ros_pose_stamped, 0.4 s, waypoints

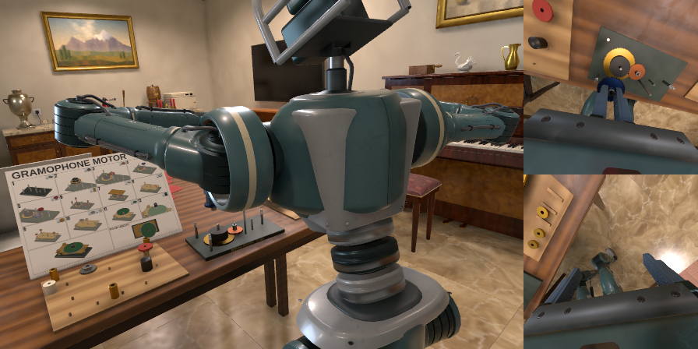R 268 -370 975, -1 0 -100, -50 -86 0, 110. L 368 156 954, 0 0 -100, 23 -97 0, 12. Base. Camera -481 416 1272, 86 -42 -28, -46 -89 -6
right_pose: {position: {x: 0.2679, y: -0.3700, z: 0.9748}, orientation: {x: 0.966, y: -0.260, z: -0.006, w: 0.001}}
right_gripper: {position: 0.1100}
left_pose: {position: {x: 0.3683, y: 0.1565, z: 0.9543}, orientation: {x: -0.993, y: -0.116, z: -0.001, w: 0.000}}
left_gripper: {position: 0.0121}
base: {forward: 0.0000, left: 0.0000, turn_left: 0.000}

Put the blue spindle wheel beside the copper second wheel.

right_pose: {position: {x: 0.2679, y: -0.3702, z: 0.9747}, orientation: {x: 0.966, y: -0.260, z: -0.006, w: 0.000}}
left_pose: {position: {x: 0.3817, y: 0.0643, z: 0.9637}, orientation: {x: -0.996, y: -0.091, z: -0.001, w: -0.002}}
left_gripper: {position: 0.0092}
base: {forward: -0.0001, left: 0.0000, turn_left: 0.000}
